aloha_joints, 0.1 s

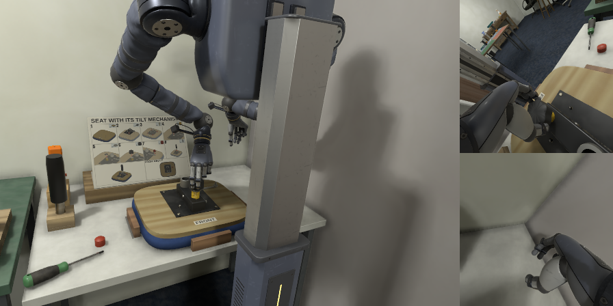R joints 20 19 -34 91 -10 -94 83, 531 -244 220, 0 0 -100, 57 -82 0, 41, tips 15 19 124, 24 75 125, 6 75 125, -10 40 66, -22 39 59. L joints 62 9 -116 86 95 -79 -126, 276 48 165, 0 -1 -100, 91 -42 0, 44, tips 17 -15 124, 24 -74 125, 5 -75 125, -10 -43 56, -22 -42 51. Torso joints 925. Base. Camera -580 408 589, 82 -47 -31, -47 -88 8
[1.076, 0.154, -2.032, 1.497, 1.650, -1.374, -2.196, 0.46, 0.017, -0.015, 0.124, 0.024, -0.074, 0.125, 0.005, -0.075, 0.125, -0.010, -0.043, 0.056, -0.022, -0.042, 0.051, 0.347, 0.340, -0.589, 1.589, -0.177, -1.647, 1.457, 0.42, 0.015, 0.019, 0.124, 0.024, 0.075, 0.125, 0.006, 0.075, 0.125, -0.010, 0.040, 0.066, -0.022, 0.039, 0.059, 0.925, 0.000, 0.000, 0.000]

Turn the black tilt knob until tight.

[1.083, 0.093, -2.065, 1.481, 1.616, -1.438, -2.292, 0.32, 0.016, -0.025, 0.123, 0.023, -0.070, 0.125, 0.005, -0.070, 0.125, -0.010, -0.042, 0.056, -0.022, -0.042, 0.051, 0.347, 0.340, -0.589, 1.589, -0.177, -1.646, 1.456, 0.42, 0.015, 0.020, 0.124, 0.024, 0.075, 0.125, 0.006, 0.075, 0.125, -0.010, 0.041, 0.065, -0.022, 0.039, 0.059, 0.925, 0.000, 0.000, 0.000]
